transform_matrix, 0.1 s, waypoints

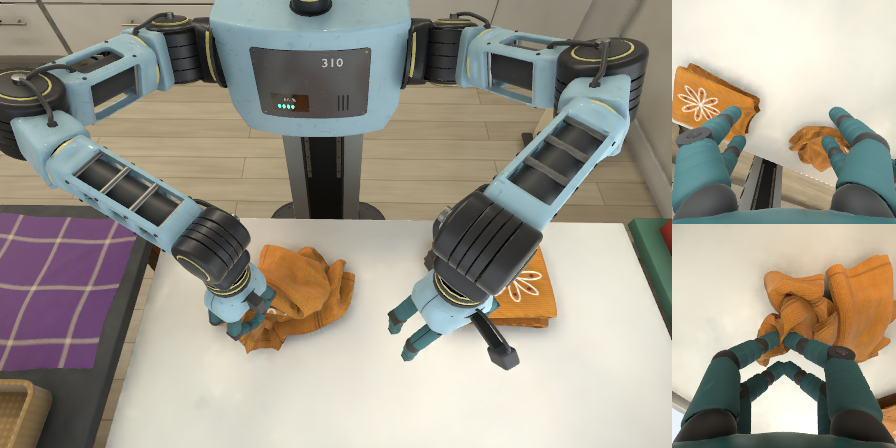R 478 -93 111, 0 0 -100, -82 57 0, 0, tips 19 -10 129, 19 6 127, -19 5 127, -19 -5 128. L 523 182 220, -5 2 -100, 47 -88 -4, 92, tips 19 55 132, 19 -53 132, -19 -53 132, -19 53 132. Base. Camera 715 58 749, -54 -2 -84, -2 100 -1
right matrix: -0.574 -0.819 0.000 0.478 -0.819 0.574 0.000 -0.093 0.000 0.000 -1.000 0.111; gripper: 0.000; thumb: 0.019 -0.010 0.129; index: 0.019 0.006 0.127; middle: -0.019 0.005 0.127; ring: -0.019 -0.005 0.128
left matrix: 0.883 0.468 -0.045 0.523 0.469 -0.883 0.016 0.182 -0.032 -0.035 -0.999 0.220; gripper: 0.092; thumb: 0.019 0.055 0.132; index: 0.019 -0.053 0.132; middle: -0.019 -0.053 0.132; ring: -0.019 0.053 0.132
base: 0.000 0.000 0.000

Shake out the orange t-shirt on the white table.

right matrix: -0.535 -0.845 -0.001 0.478 -0.845 0.535 0.000 -0.098 0.001 0.001 -1.000 0.113; thumb: 0.019 0.008 0.120; index: 0.019 -0.018 0.113; middle: -0.019 -0.019 0.112; ring: -0.019 0.018 0.113
left matrix: 0.820 0.570 -0.059 0.516 0.572 -0.820 0.015 0.170 -0.040 -0.046 -0.998 0.213; gripper: 0.086; thumb: 0.019 0.052 0.132; index: 0.019 -0.050 0.133; middle: -0.019 -0.050 0.133; ring: -0.019 0.050 0.133
